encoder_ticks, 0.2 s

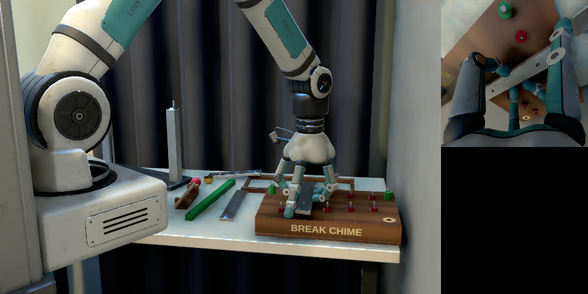R joints 5 34 105 0 40 51, 585 -44 53, 1 0 -100, 55 -83 0, 30, tips 0 -25 133, 95 -31 143, 14 17 133, -14 17 133, -98 -32 141. Torso joints 628. Base. Camera -286 -704 448, 66 71 -25, 73 -69 -2
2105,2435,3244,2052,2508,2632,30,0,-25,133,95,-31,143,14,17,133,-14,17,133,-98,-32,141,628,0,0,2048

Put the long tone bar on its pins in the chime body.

2104,2437,3243,2052,2507,2632,28,0,-24,132,96,-31,143,14,17,132,-14,17,132,-99,-32,141,628,0,0,2048
